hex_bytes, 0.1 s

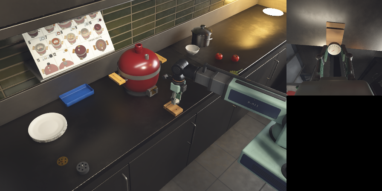R 189 940 1050, 0 100 0, 66 0 76, 38. Base. Camera 1028, 0 65 76, 100 0 0

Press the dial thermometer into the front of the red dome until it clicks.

8BE81E70A800800800B54800800800
